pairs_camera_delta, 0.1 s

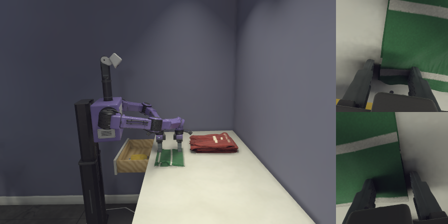R 91 287 1716, 4 98 17, 3 -17 98, 53. L -61 291 1721, 3 98 18, -3 18 -98, 53. Base. Camera 1456, -3 -98 -21

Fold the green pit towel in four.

R: position x=+0 y=+2 z=-2 rotation rx=+0.0 ry=-0.5 rz=-0.1 grip=-9 | L: position x=+0 y=+1 z=-1 rotation rx=+0.1 ry=+0.0 rz=+0.0 grip=-8 | base forward=+0 left=+0 turn_left=+0.0
